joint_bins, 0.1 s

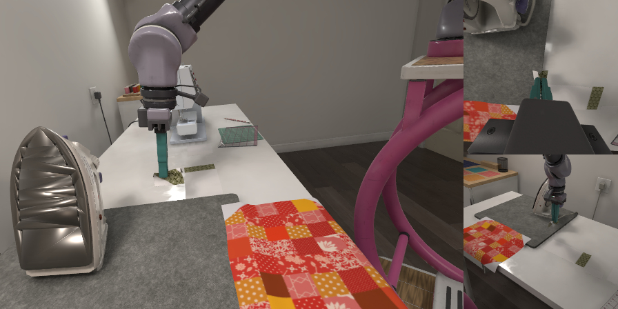R joints -50 73 7 55 -24 53 -2, 700 526 828, 8 8 -99, 72 -69 0, 2. Camera 250 836 1050, 60 -72 -35, -79 -61 -8

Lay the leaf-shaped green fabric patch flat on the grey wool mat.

122 131 127 122 128 131 132 1
